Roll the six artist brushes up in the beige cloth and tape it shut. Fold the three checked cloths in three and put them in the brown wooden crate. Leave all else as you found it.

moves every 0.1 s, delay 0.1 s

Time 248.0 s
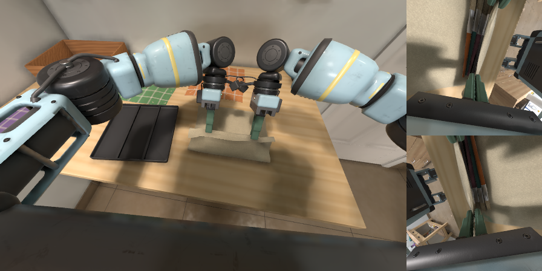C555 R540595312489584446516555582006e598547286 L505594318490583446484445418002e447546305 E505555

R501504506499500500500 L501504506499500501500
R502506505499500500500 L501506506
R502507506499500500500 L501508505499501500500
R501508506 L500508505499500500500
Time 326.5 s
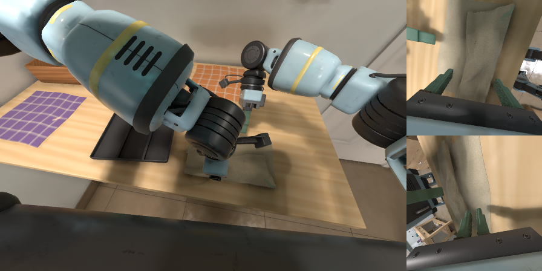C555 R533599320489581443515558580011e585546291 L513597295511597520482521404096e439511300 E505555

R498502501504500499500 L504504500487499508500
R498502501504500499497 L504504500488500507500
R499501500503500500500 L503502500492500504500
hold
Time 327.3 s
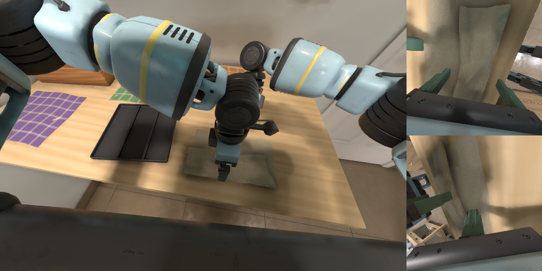C555 R532599321490585448516553583000e587546291 L515598295500600500481500402105e444517301 E505555

R492508495 L508510496
R493508496 L508510497
R494509497 L506511497e508503500
R496510498 L503512498
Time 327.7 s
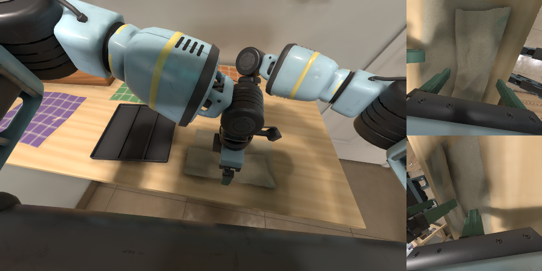C555 R529603319490585448515553583000e585548291 L518603293500600500481500402105e448519302 E505555

R497510498 L501512499
R497509498 L501511499
R498506499 L501506499
L500502499
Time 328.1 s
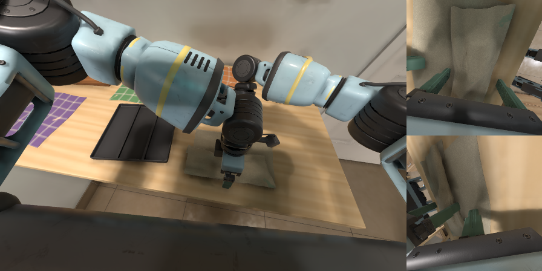C555 R528607318490585448515553583000e585550291 L519607293500600500481500402105e449522302 E505555

R500500500
hold
hold
R500501500
R500502500
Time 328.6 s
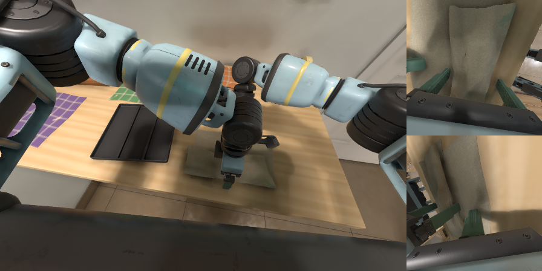C555 R528608318490585448515553583000e585550291 L519608292500600500481500402105e449522302 E505555

R500502500
R500502500
R500502500
R500503500
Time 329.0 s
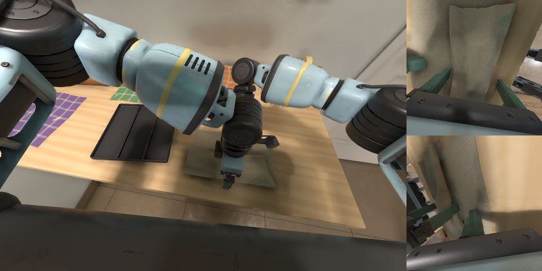C555 R528608318490585448515553583000e585551291 L519608293500600500481500402105e449522302 E505555

R500500500
hold
hold
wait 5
R500501500
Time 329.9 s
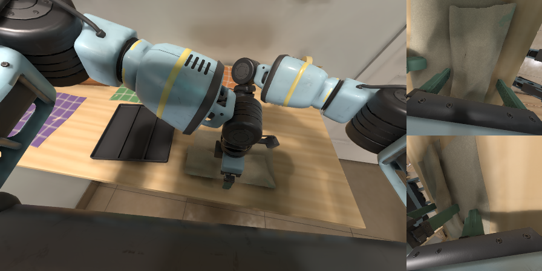C555 R528608318490585448515553583000e585551291 L519608292500600500481500402105e449522302 E505555

R501501502
R501501504
R501502505
R501503505500500499500
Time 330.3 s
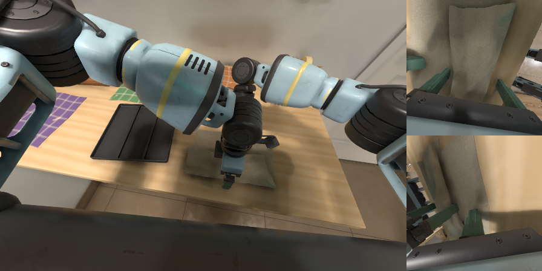C555 R528608319490585448515553583000e584551291 L519608293500600500481500402105e449522302 E505555

R501503505
R501503505
R501504506
R502504506
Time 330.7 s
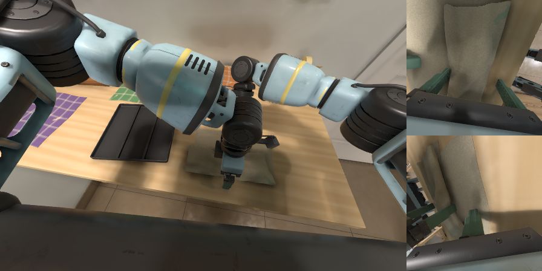C555 R528608321491585448516553583000e582551292 L519608293500600500481500402105e449522302 E505555

R502504506
R502504506
R501504506
R501505506
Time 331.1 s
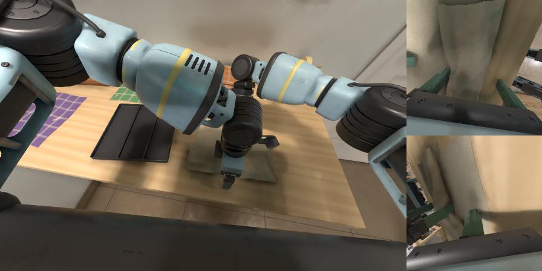C555 R529608324491585448516553583000e580551292 L519608293500600500481500402105e449522302 E505555

R502505506
R502505506
R502505506
R502505506
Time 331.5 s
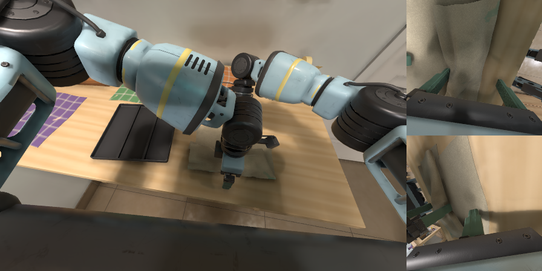C555 R529608326491585447516553583000e578551293 L519608293500600500481500402105e449522302 E505555

hold
R501505502
hold
hold
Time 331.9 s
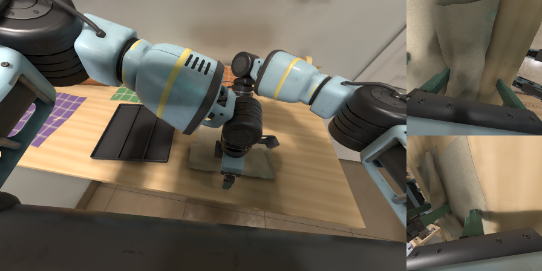C555 R529608327491585447516553583000e577551293 L519608293500600500481500402105e449522302 E505555

hold
R501502503500500500500
R501503504
R501503505
R502503505501501500500
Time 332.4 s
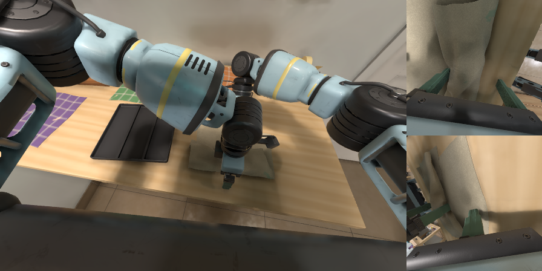C555 R529608328490584447515554583000e575551293 L519608293500600500481500402105e449522302 E505555

R502503505
R502503506
R501503507
R501503507
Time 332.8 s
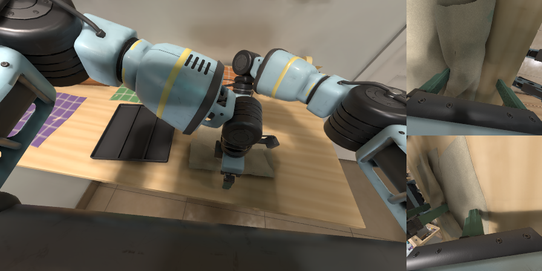C555 R530608330490584447516554583000e573551293 L519608293500600500481500402105e449522302 E505555

R502503507
R502503507
R502503507
R501503506
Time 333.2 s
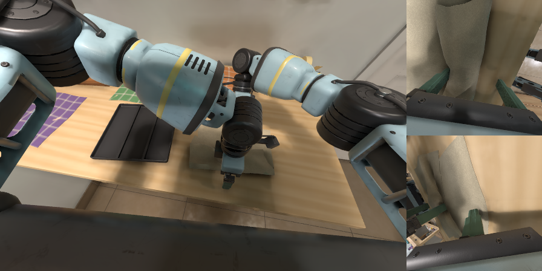C555 R531608333490585448516553583000e570551294 L519608293500600500481500402105e449522302 E505555

R501502506
R502502507
R502503507
R501502507
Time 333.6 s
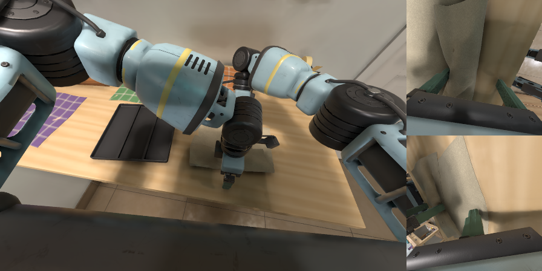C555 R531608335490585448516553583000e565551294 L519608293500600500481500402105e449522302 E505555

R501502507
R501503507
R502503507
R502502507
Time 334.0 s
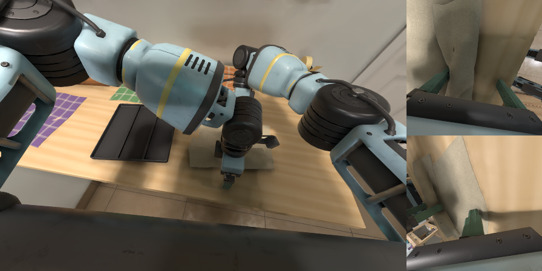C555 R531608338490584448516553583000e558552294 L519607293500600500481500402105e449522302 E505555

hold
hold
hold
hold
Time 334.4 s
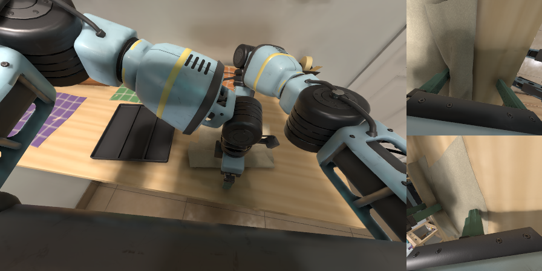C555 R532608339490585448516553583000e554552293 L519607293500600500481500402105e449522302 E505555

hold
hold
R501497500502500499515 L501497503
R502490498504499499500 L502493505
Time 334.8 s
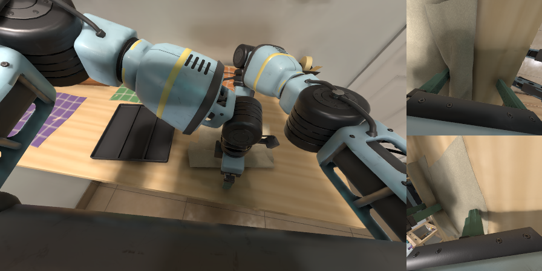C555 R532608339490585448516553583000e557551294 L519607293500600500481500402105e449522302 E505555

R503486497505499500524 L502490506500500500497
R502487492506500499500 L500488505
R502491486507500499500e543488497 L497485505
R503494482507500499513 L493485506
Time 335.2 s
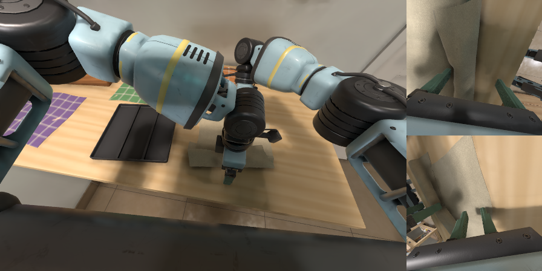C555 R533603336492589455516546587029e575546293 L519603295500600500481500402102e447519302 E505555

R504494479507500499500 L487491508
R504495478508500499514 L480498510500500500497
R504494478508500499500 L477501510e478499501
R503494478508500498515 L478501510500500500497e479498500
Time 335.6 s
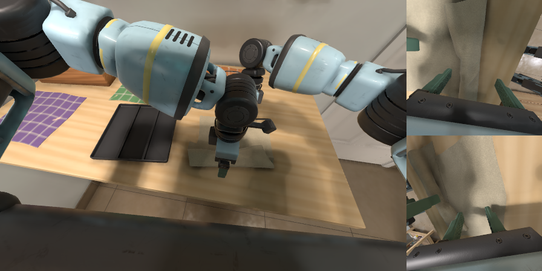C555 R534601328494594466517535592056e591543289 L513600298500600500481500402099e439518302 E505555

R503494478508500498500 L478500510e479497499
R502496478509500499508 L482501509
R500499476510500499500 L490504505
R497503475510500498508 L497507501
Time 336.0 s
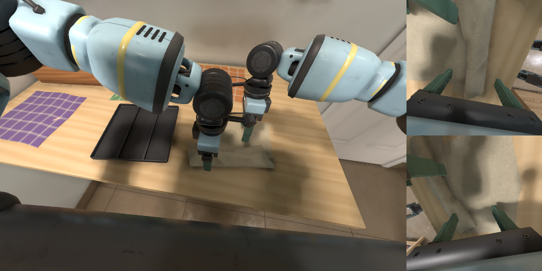C555 R535599318496598479518521596077e601540285 L505600302500600500481500402096e432518302 E505555

R496504475510500498500e510493494 L500508500
R495504475510499498508 L501508500
R495503474510500498500 L500508500
R496506478508500499500 L500508500
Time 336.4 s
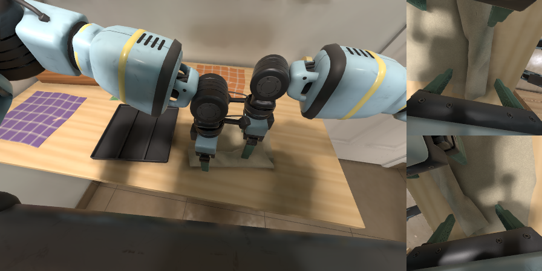C555 R533601307499600495518505598093e605538282 L504604302500600500481500402096e433520303 E505555

R498511488504500499500 L500508501
R500517496 L500508501
R500520499500500500500 L500508500
R499516499500500500496 L500506500500500500496
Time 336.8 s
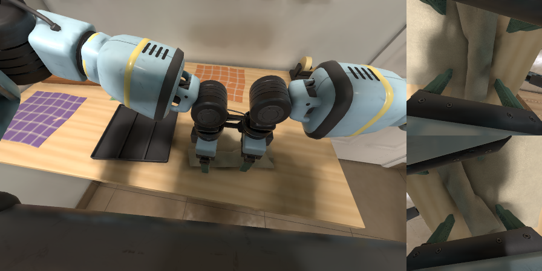C555 R533606302501600500519500598093e606541282 L504607303500600500481500402096e433522303 E505555

R499508498 L500503499
R500502498500500500496 L500501499500500500496
R500500497500500500496 L500500499500500500496
R500500497
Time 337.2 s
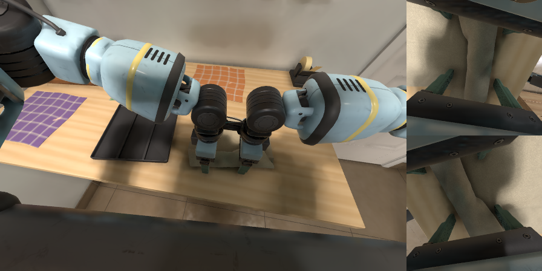C555 R532609302501600500519499598085e606543282 L504608302500600500481500402088e434523303 E505555

R499500497500500500496 L500500499500500500496
R499500497
R500500497500500500496 L500500499500500500496
R500500498
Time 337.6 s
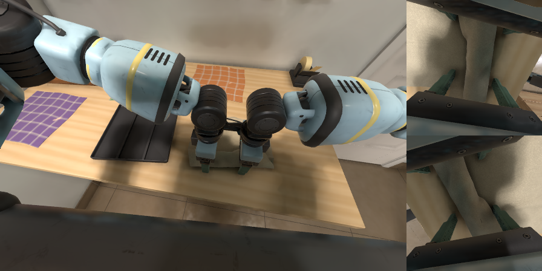C555 R532609300501600500519499598077e606543282 L504608302500600500481500402080e434523303 E505555

R500500498500500500496 L500500499500500500496
R499500497
R499500497500500500496 L499500499500500500496
R499500497
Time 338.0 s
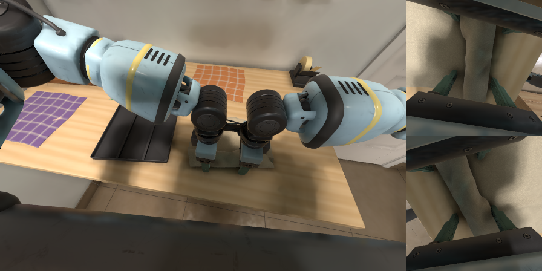C555 R532609299501600500519499598069e606543282 L504608302500600500481500402072e434523303 E505555

R500500497500500500496 L500500500500500500496
R500500497 L500500500
R500500497500500500496 L500500499500500500496
R499500497
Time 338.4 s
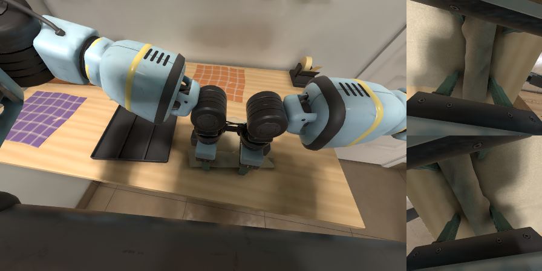C555 R532609298501600501519499598061e606543282 L504608301500600500481500402064e433523303 E505555

R499500497500500500496 L500500499500500500496
R499500497
R500500497500500500496 L500500499500500500496
R500500497
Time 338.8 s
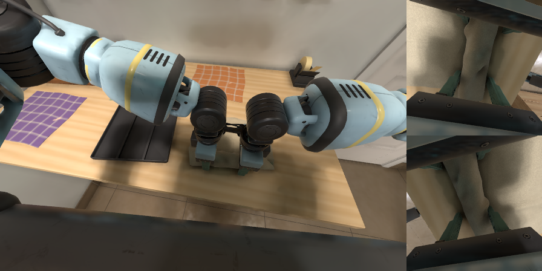C555 R531609297501600501519499598054e606543282 L504608301500600500481500402056e433523303 E505555

R500500499500500500496 L500500500500500500496
hold
R500500500500500500496 L500500500500500500496
Re501498500
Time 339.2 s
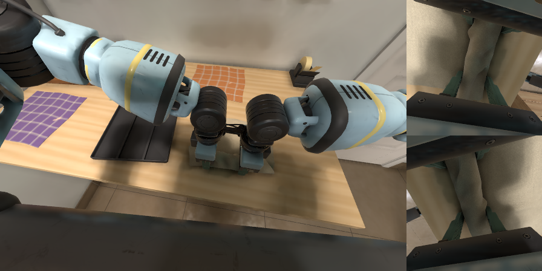C555 R531609296501600501519499598046e606543282 L504608301500600500481500402048e433523303 E505555

R500500500500500500496 L500500500500500500496
hold
R500500500500500500496 L500499500500500500496
hold
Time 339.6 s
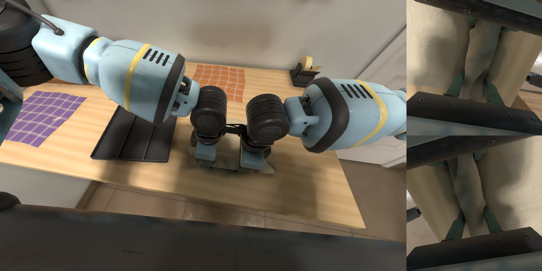C555 R531609296501600501519499598039e606542282 L504608301500600500481500402040e433523303 E505555

R500500500500500500496 L500500500500500500496
hold
R500501500499500500496 L500501500500500500496
L500500500
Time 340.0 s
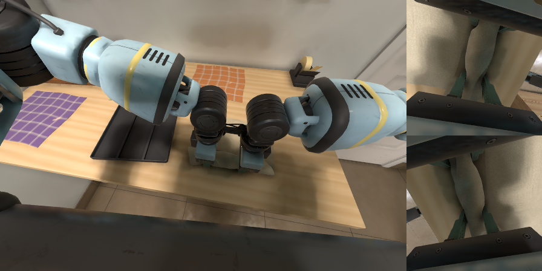C555 R531609296501600501519499598031e606542282 L504608301500600500481500402032e433523303 E505555

R500500500 L500500500500500500496
hold
hold
hold
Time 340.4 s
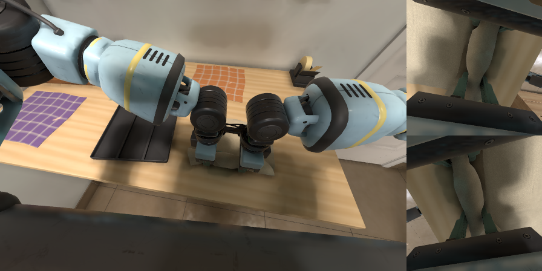C555 R531609296501600500519500598031e606542282 L504608301500600500481500402028e433523303 E505555

hold
R500500500500500500507 L500500500500500500507
R499499500500500501513 L500499500500500500513
hold
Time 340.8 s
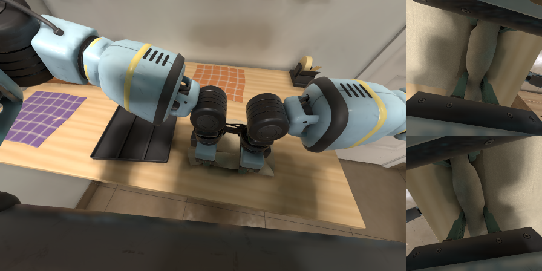C555 R531609296500600500519500598044e606542282 L504608301500600500481500402041e433523303 E505555

R500498499500500500506 L500499500500500500507
L500499500
R500497500 L499497500
R500489501 L500489500e498492498
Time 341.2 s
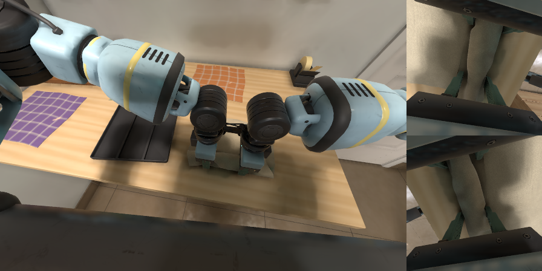C555 R531608296500600500519500598050e606542282 L504607301500600500481500402048e433522303 E505555

R500480501 L500481501e499486496
R500477501 L500476501
R501478503499500500497e503485498 L500478503500500500497
R505486512 L504486514500500500497
